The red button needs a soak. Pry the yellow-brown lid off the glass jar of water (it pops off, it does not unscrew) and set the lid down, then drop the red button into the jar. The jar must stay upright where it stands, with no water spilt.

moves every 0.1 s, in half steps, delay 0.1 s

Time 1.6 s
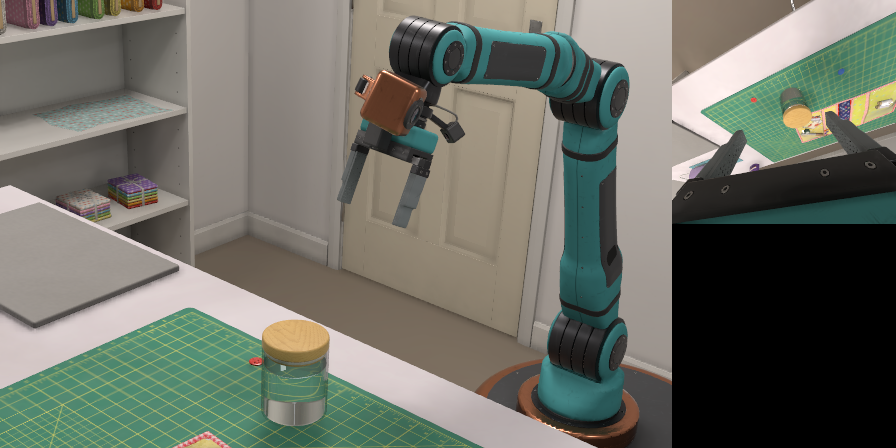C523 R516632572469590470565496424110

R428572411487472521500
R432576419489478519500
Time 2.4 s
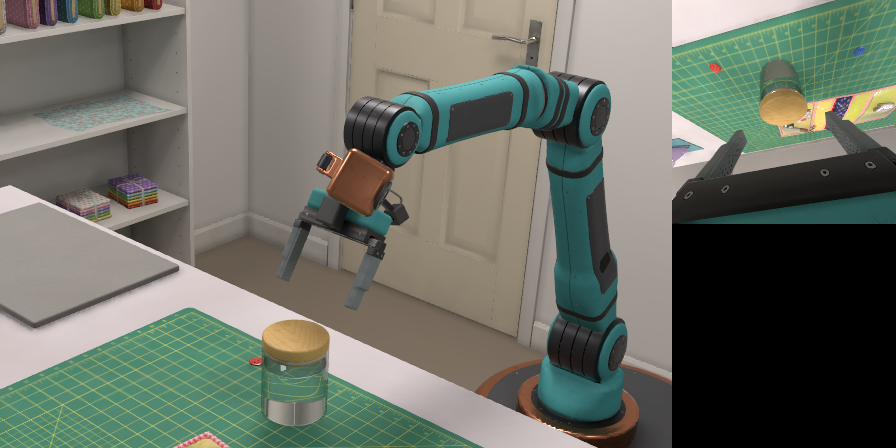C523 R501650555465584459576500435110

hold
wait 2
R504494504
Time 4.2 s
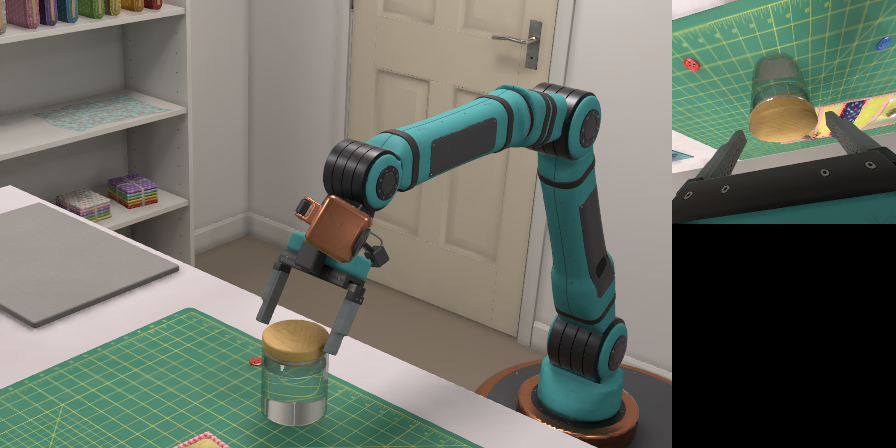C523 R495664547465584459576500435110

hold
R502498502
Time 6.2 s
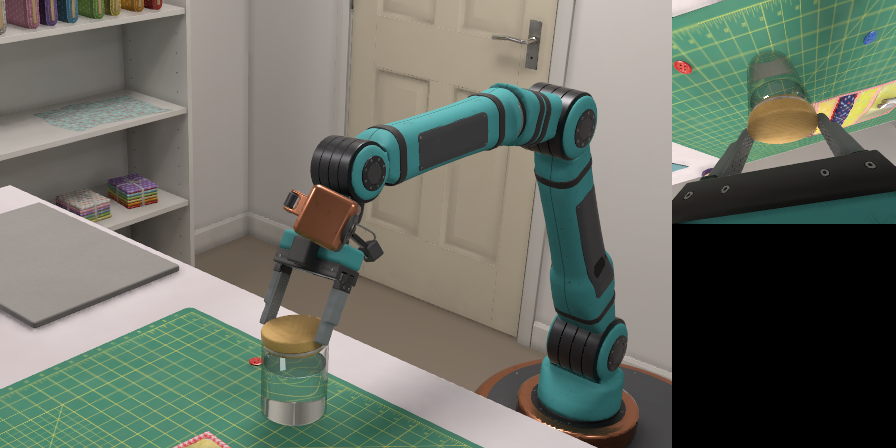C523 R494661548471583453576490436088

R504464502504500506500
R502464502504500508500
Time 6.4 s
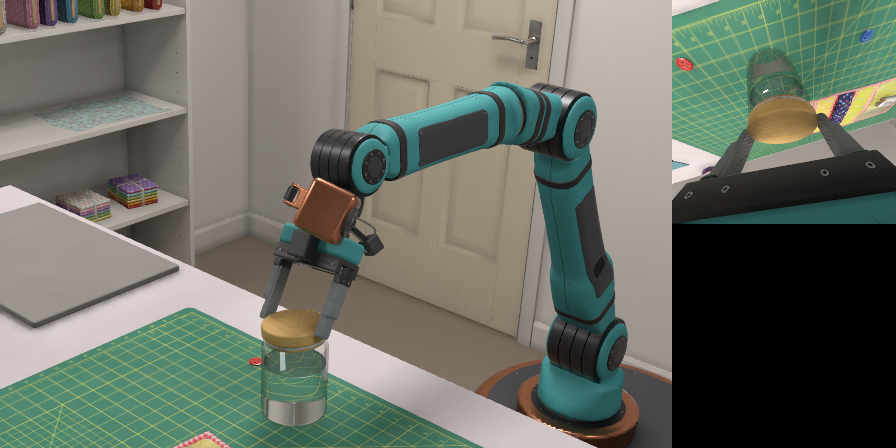C523 R495658548470584454576491435088

R502470502504500506500
hold
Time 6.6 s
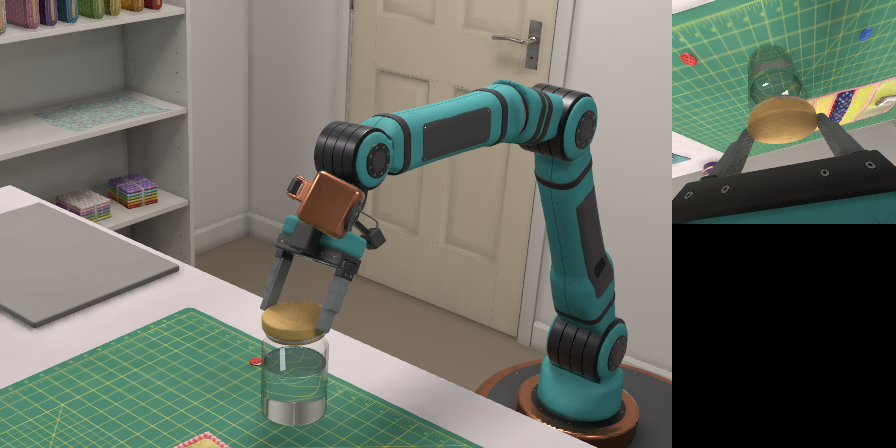C523 R495656547469584455576494435088

hold
R502494502
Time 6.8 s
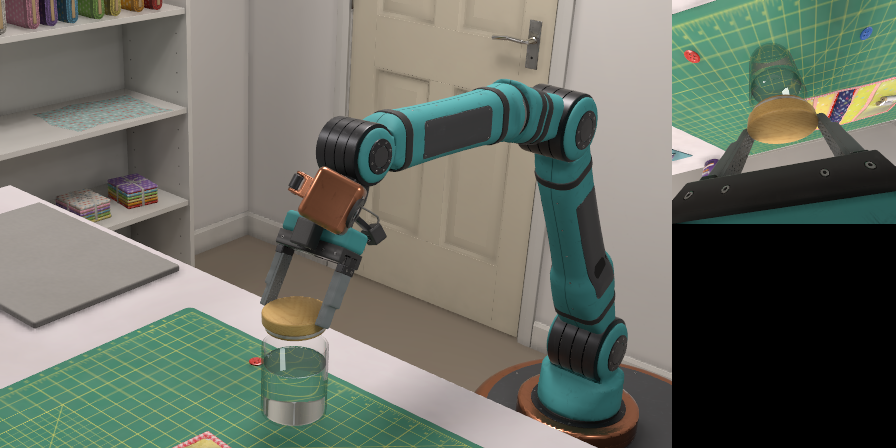C523 R495655547468584456576495435088

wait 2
R488496507500502502500
R473498513500504502500
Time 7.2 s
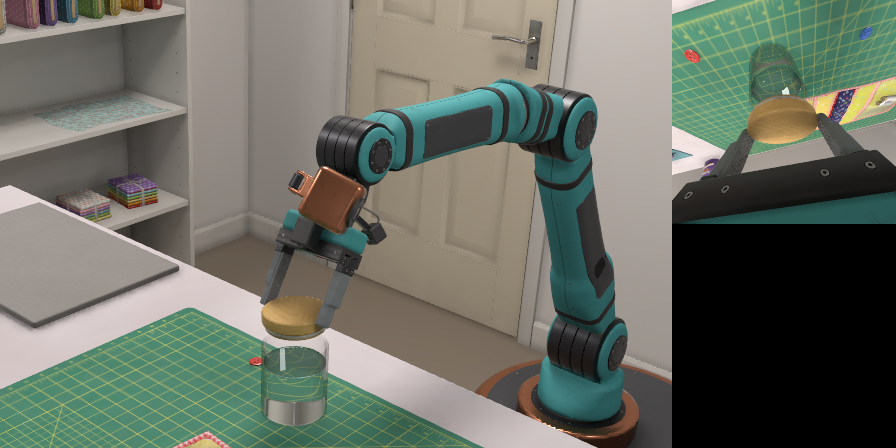C523 R495655547468584456576495435088

R441500523502508502500
R413502534502510502500
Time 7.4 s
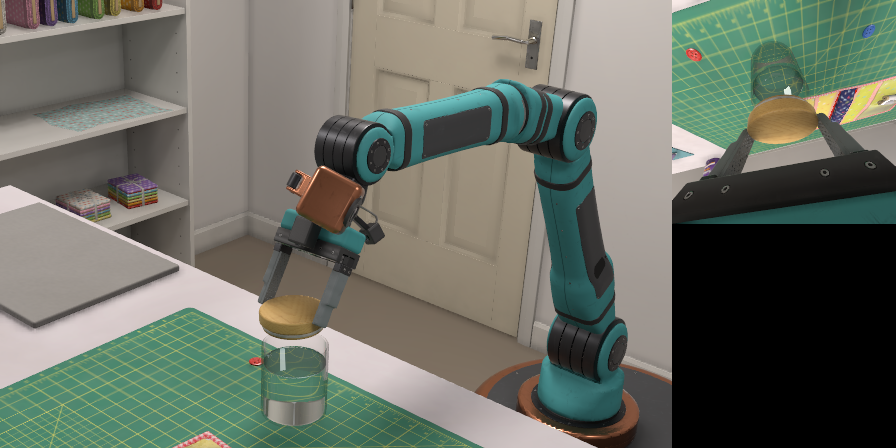C523 R492655548467584456575495434088

R390504541502512502500
R380506545502514504500
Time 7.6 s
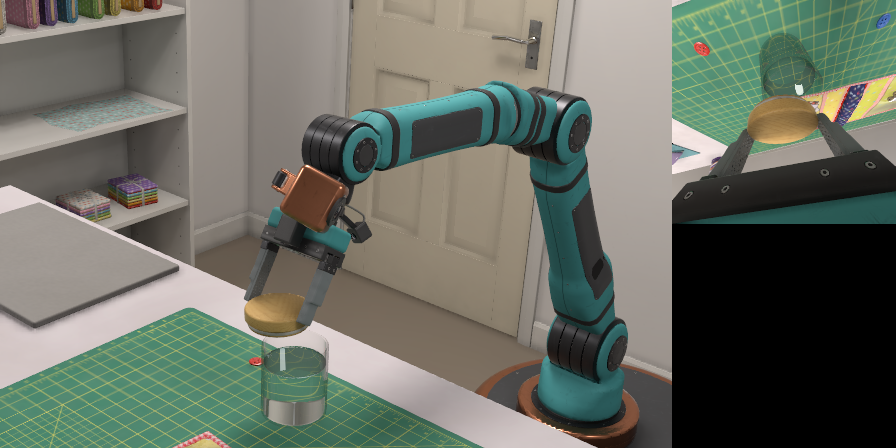C523 R484655551466584458573496432088

R376510547502516504500
R376518547504516504500
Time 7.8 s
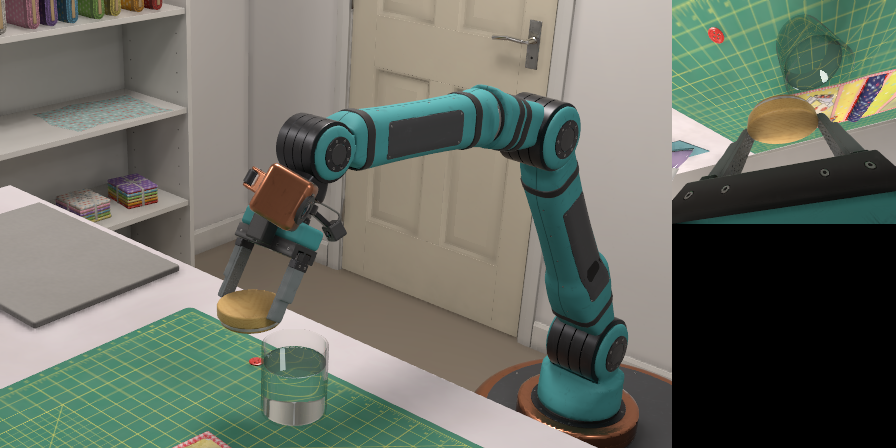C523 R474656555464584460571497429088

R382532545504514504500
R392550543502512504500
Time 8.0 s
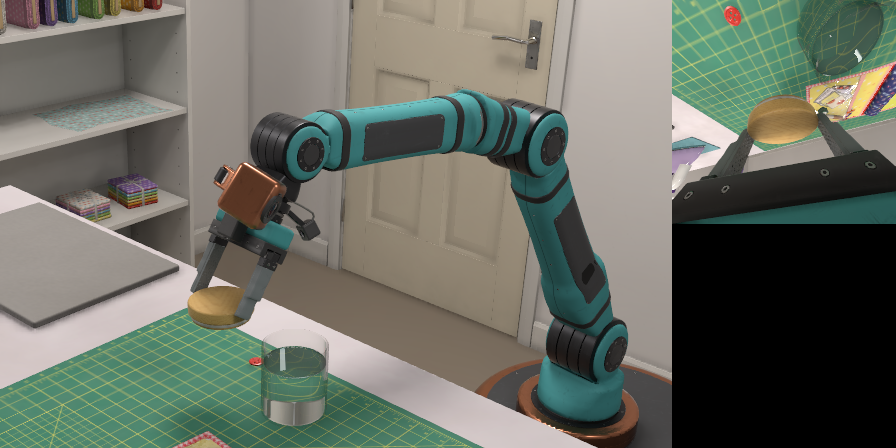C523 R464658559461584462567498426088

R417572532502510504500
R445590524
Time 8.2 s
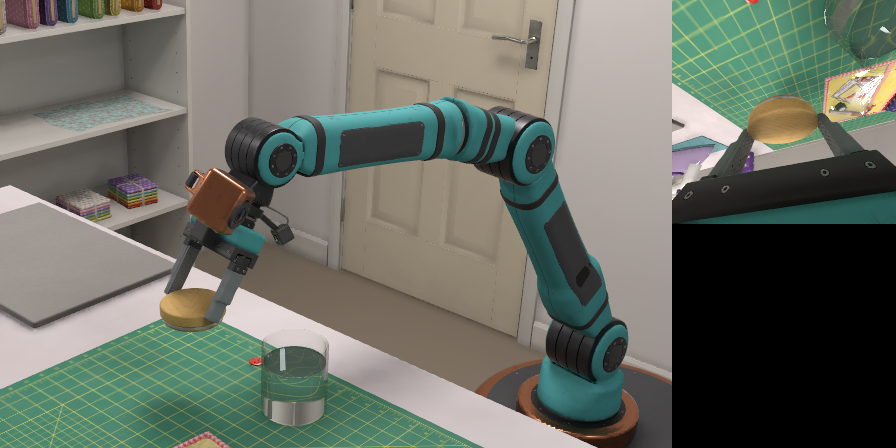C523 R455663562460584464565499424088

R472604511
R490604506
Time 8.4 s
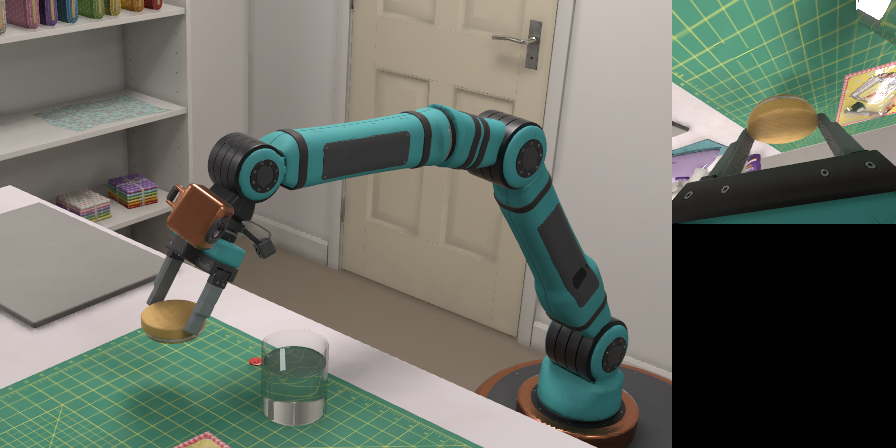C523 R450671564458584466564500423088

R498584504
R502560504
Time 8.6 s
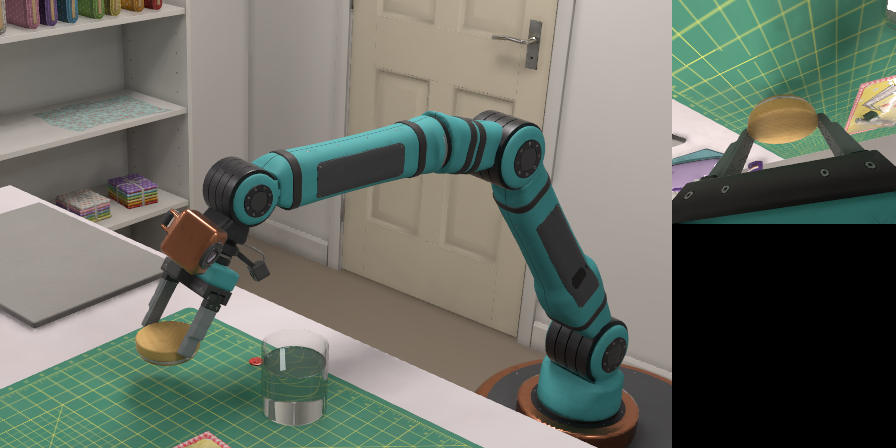C523 R449680564458584466563500423088

R502538504
R502524502
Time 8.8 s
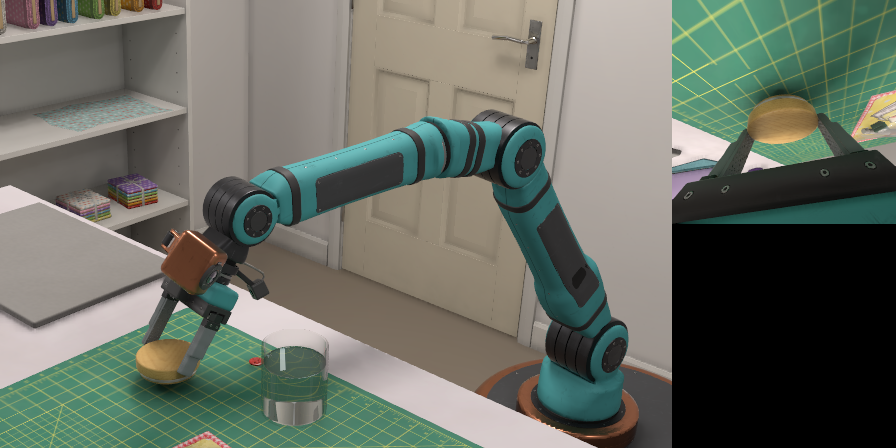C523 R449685564458584466563500423088

R502514502
R502504502500502500522
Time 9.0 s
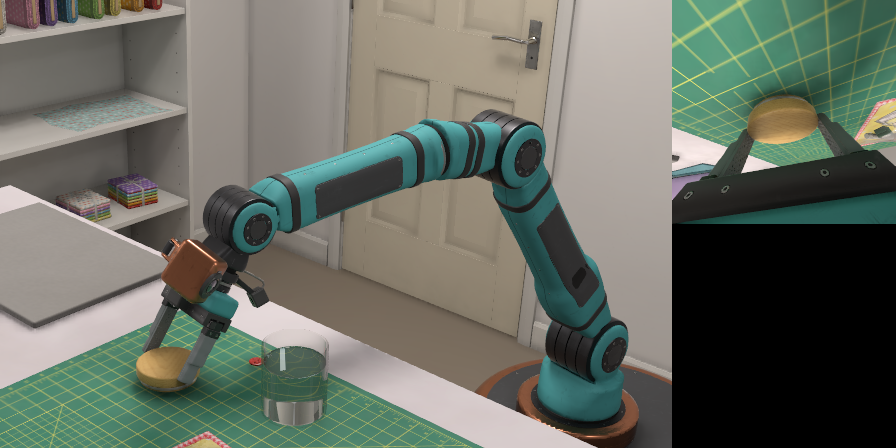C523 R449687564458584466563500423088

hold
hold
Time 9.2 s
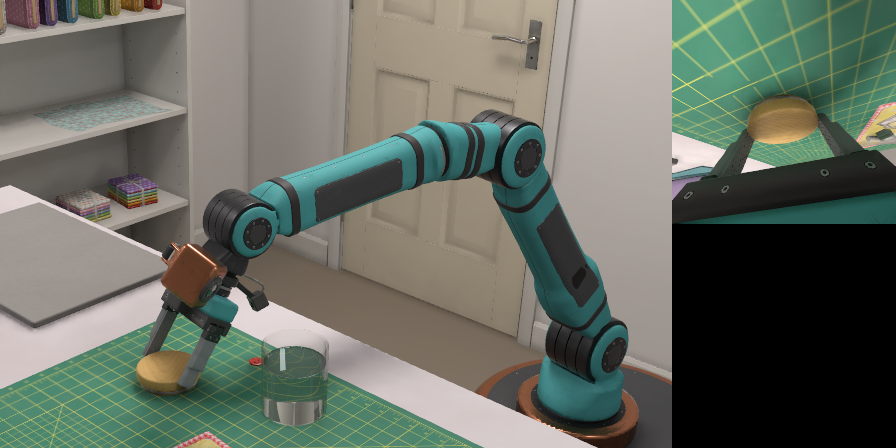C523 R449688564458584466563500422098

hold
hold
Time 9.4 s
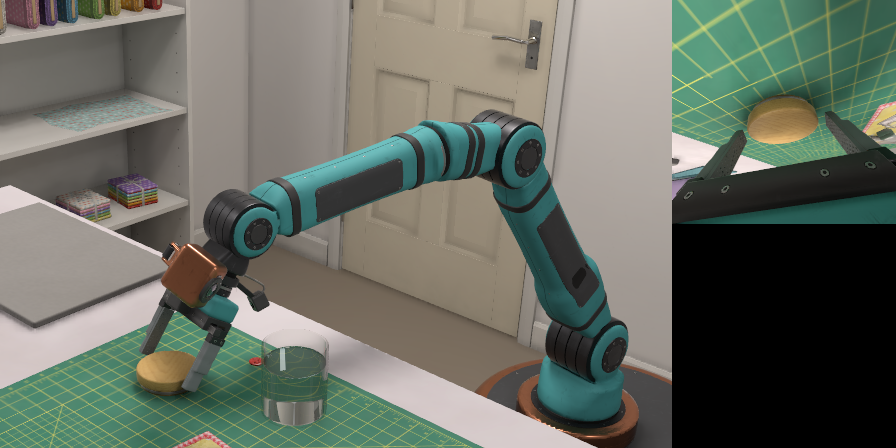C523 R449688564458584466563500422110

hold
R502482502
R504464502500498500500
R510440508
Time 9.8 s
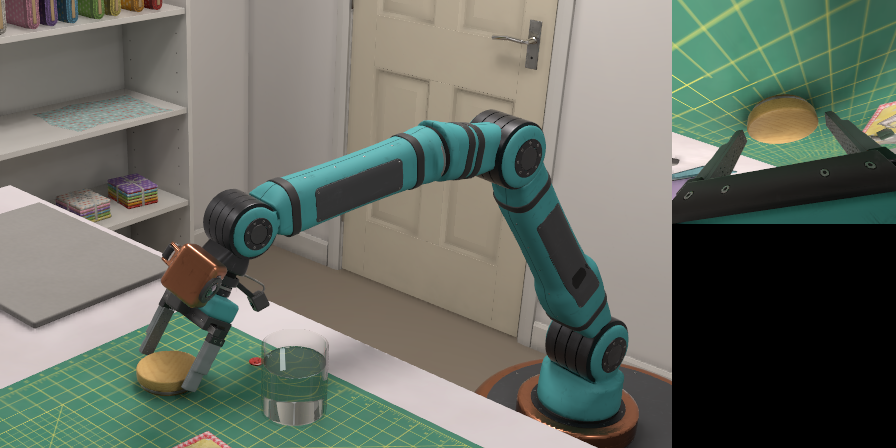C523 R449687564458584466563500422110

R523432515500496500460
R547446530500492500460
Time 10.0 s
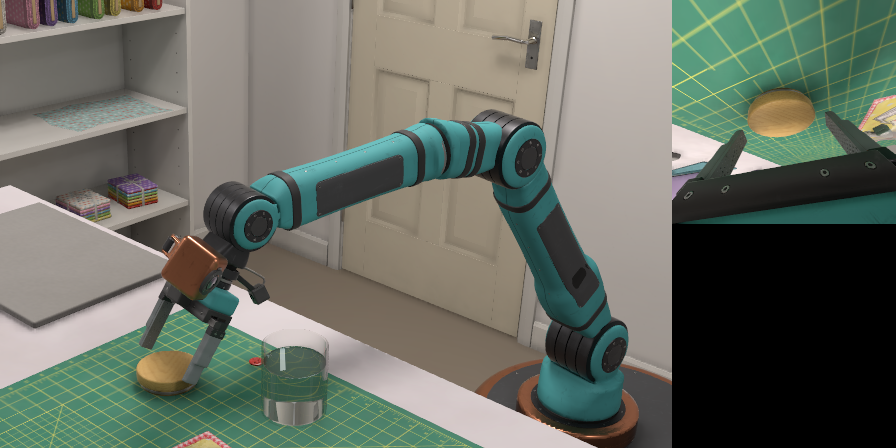C523 R450682564458584466563500423110

R574472543500486500460
R599496558500482500460
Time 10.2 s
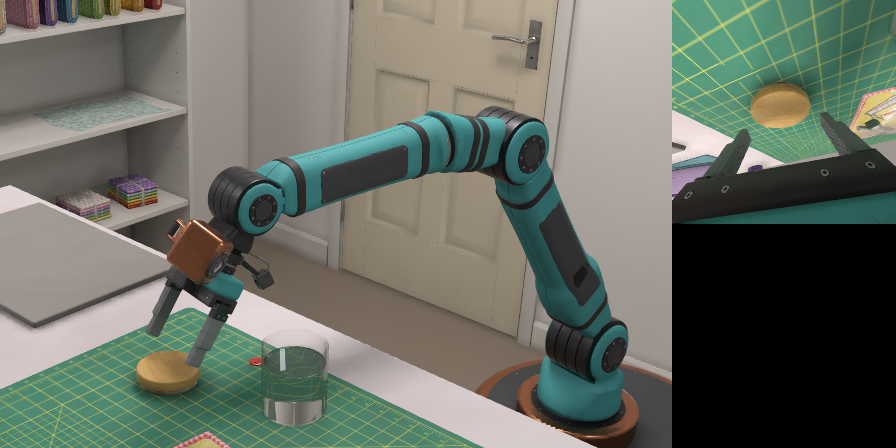C523 R454678567459584465565500424075

R611512565500480498472
R615520567500480498500
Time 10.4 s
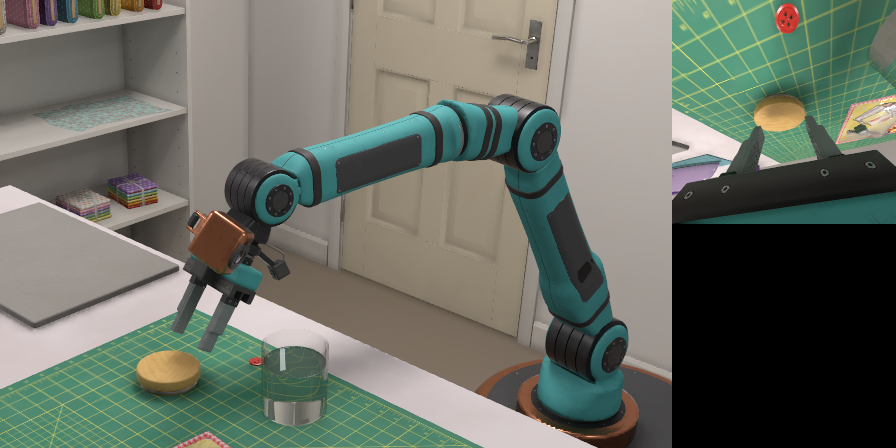C523 R462678571461584463569500428040

R611522565502480498500
R590518554502484498500
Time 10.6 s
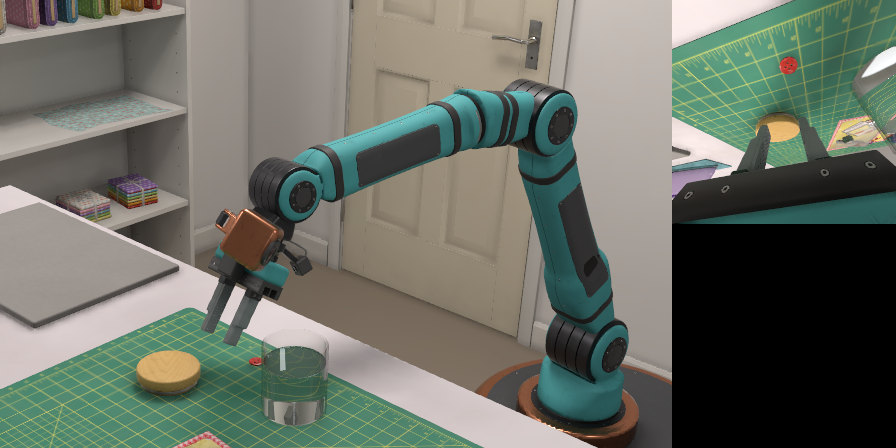C523 R472680576463584461573500432040

R566512539502488498500
R537506522
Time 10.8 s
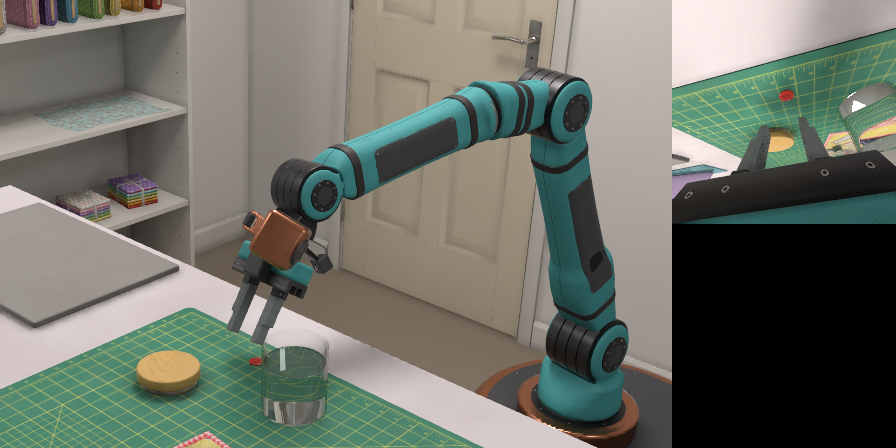C523 R479682581465584459576500435040

hold
hold
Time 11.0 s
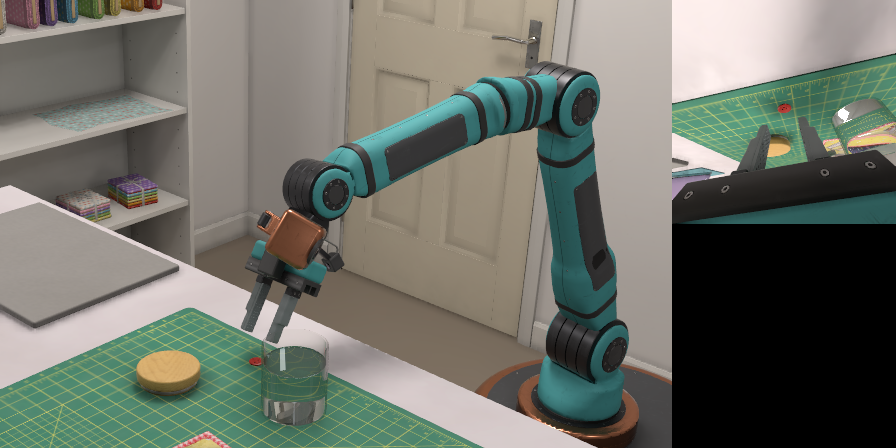C523 R482683582466585459577500437040

hold
hold
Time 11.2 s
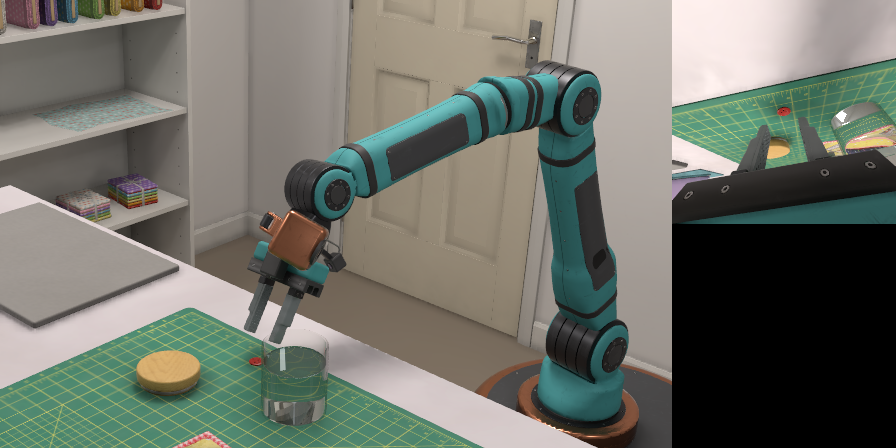C523 R482683582467585459578500437040

R498508496
R491520488
R485534481
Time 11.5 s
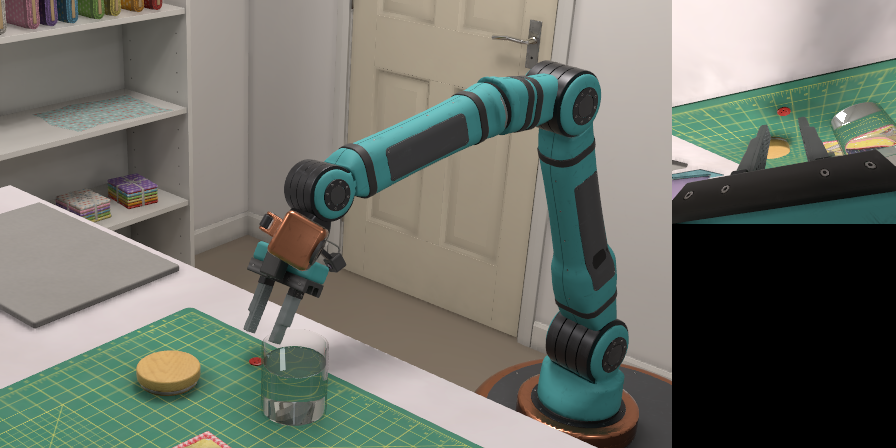C523 R482684582467585459578500437040

R483538477
R487534483
